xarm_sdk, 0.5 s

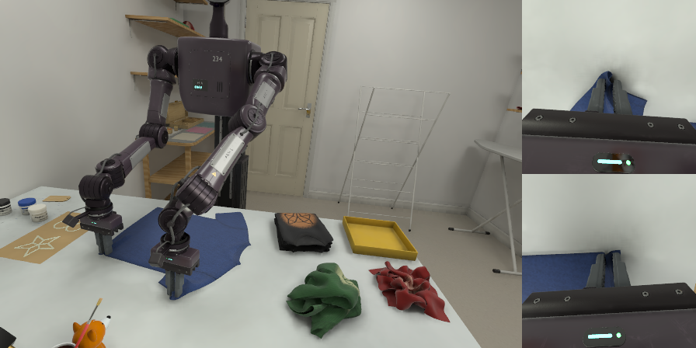R 535 -156 15, 0 0 -100, 0 -100 0, 11. L 612 132 15, 9 0 -100, 0 -100 0, 12. Base. Camera 1092 452 548, -91 -22 -34, -26 96 7
right.set_servo_cartesian([534.6, -155.7, 14.6, -180.0, -0.2, 0.1])
right.set_gripper_position(86)
left.set_servo_cartesian([611.6, 131.7, 14.8, 179.8, -4.9, -0.1])
left.set_gripper_position(90)
base.move(0.0, 0.0, 0.0)

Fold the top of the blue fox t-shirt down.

right.set_servo_cartesian([533.4, -155.9, 12.9, -180.0, -0.1, 0.1])
right.set_gripper_position(32)
left.set_servo_cartesian([610.5, 133.0, 12.0, 180.4, -5.0, -0.2])
left.set_gripper_position(0)
base.move(-0.1, 0.1, 0.0)
